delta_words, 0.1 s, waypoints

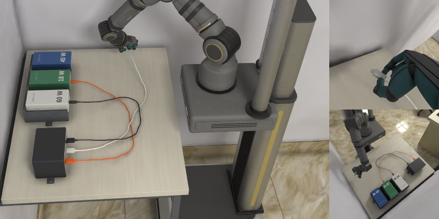R -95 1214 1575, -12 95 27, 89 -2 45, 4, tips 15 26 90, 16 48 92, 6 37 54. Base. Camera 1281, 3 70 71, 100 -5 0

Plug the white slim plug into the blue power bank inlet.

R left 58 up 10 near 28 ccw 29 close 4t501504499i501496498m500500500 B500500500
